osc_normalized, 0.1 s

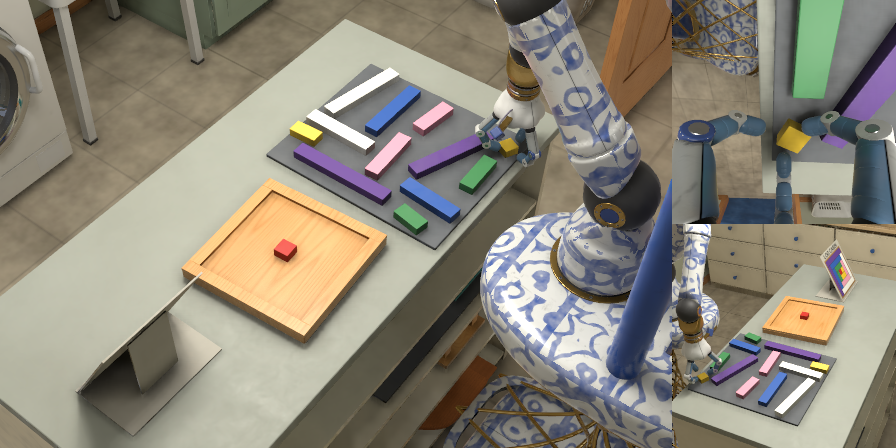R 338 -200 21, 1 -1 -100, 90 -43 1, 44, tips 0 -30 133, 26 15 132, -26 15 132. Base. Camera -225 1037 1315, 41 -51 -75, -79 -62 -1

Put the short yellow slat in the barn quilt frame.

[0.000, 0.000, 0.000, 0.000, 0.000, 0.000, 0.51, 0.000, 0.019, 0.000, -0.013, -0.006, 0.000, 0.013, -0.006, 0.000, 0.000, 0.000, 0.000]
